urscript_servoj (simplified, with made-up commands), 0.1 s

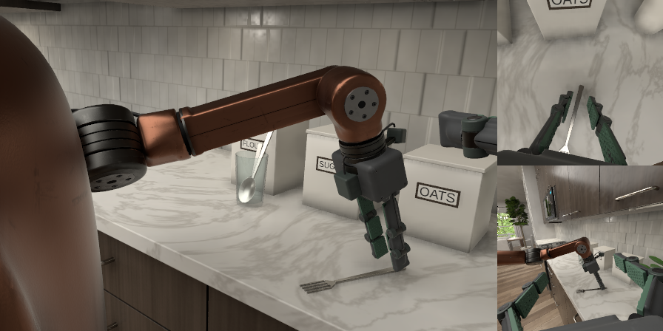R joints 27 31 31 142 92 -80 164, 504 -206 313, 52 85 -7, 84 -50 21, 138. L joints 76 22 -39 61 -127 86 16, 748 -28 41, 35 -17 -92, -43 -90 0, 36. Torso joints 366. Camera 91 -266 352, 75 61 -26, 64 -77 4
right: servoj([0.4681, 0.5406, 0.5390, 2.4729, 1.6118, -1.3989, 2.8697])
right: rq_move(0)
left: servoj([1.3237, 0.3797, -0.6773, 1.0701, -2.2250, 1.4999, 0.2868])
left: rq_move(189)
set_torso([0.366])

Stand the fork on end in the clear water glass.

left: servoj([1.3160, 0.3774, -0.6806, 1.0680, -2.2286, 1.4908, 0.2856])
left: rq_move(215)
